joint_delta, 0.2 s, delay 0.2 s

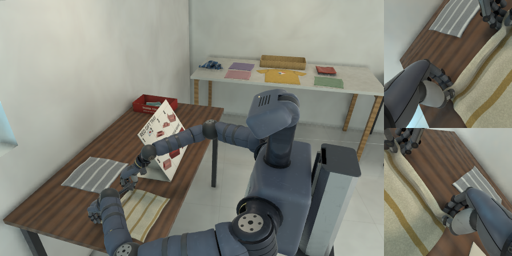R joints 78 27 -91 71 65 -47 29, 685 -101 809, 0 0 -100, 91 41 0, 1, tips 17 44 122, 22 60 125, 3 60 125, -12 56 121, -28 58 109. L joints 75 26 -87 72 58 -51 35, 686 94 809, 0 0 -100, -94 33 0, 1, tips 16 -41 123, 20 -57 125, 5 -57 125, -13 -53 122, -27 -54 110. Torso joints 621. Base. Camera 47 696 1703, 32 -80 -50, -93 -36 -1

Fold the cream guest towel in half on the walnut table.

R503503501507500495502499t502519491i499485495m501493498r500499500l500500500 L503503501507500494503499t502476489i499516494m499508497r500502500l500502500 B500500500
